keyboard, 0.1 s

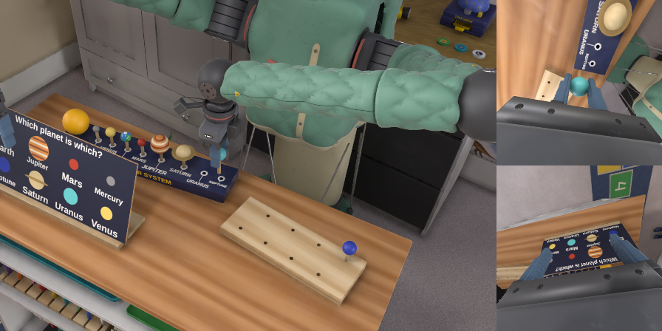R -457 681 765, 0 100 0, -88 0 47, 110. L -24 844 886, 1 100 0, 35 0 94, 30. Camera 985, 3 70 71, 100 -5 0

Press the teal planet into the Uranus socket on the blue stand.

L> a10 f8 w14 x10
